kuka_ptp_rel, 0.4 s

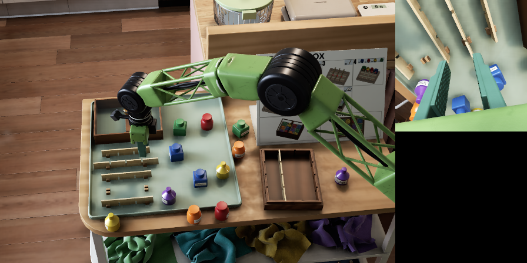R joints -4 53 68 0 59 -20, 1056 63 87, 0 0 -100, 41 -91 0, 34. Torso joints 629. Base. Camera 333 1046 1436, 33 -61 -72, -88 -48 0

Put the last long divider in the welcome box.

PTP_REL {A1 -0.70, A2 5.68, A3 -8.61, A4 -0.06, A5 3.15, A6 -8.38}
